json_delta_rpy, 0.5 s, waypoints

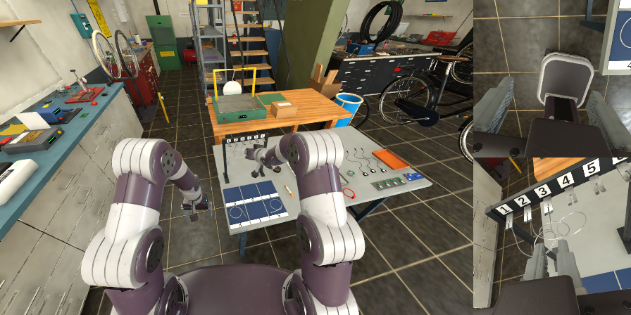R 630 -78 322, 79 31 -53, 19 -94 -28, 16. L 379 162 172, 0 0 -100, 0 -100 0, 94. Base. Camera 24 -2 858, 73 -2 -69, -2 -100 0

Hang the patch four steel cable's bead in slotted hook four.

{"right": {"position": {"x": -56.5, "y": -1.6, "z": -33.8}, "rotation": {"roll": 24.7, "pitch": 27.7, "yaw": -11.0}}, "left": {"position": {"x": 1.4, "y": 0.1, "z": -0.6}}, "base": {"forward": -0.2, "left": -0.2, "turn_left": 0.0}}
